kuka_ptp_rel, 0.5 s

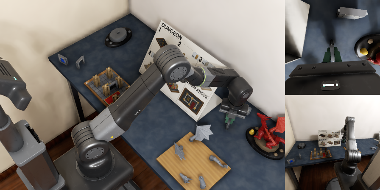R joints 17 56 62 0 62 -44, 638 -247 37, 0 0 -100, 45 -89 0, 10. Torso joints 416. Base. Camera -191 -606 1271, 40 47 -79, 75 -66 -1

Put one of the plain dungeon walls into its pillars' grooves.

PTP_REL {A1 -0.16, A2 -5.13, A3 -0.20, A4 0.52, A5 4.76, A6 1.35}
GRIP(0.1)
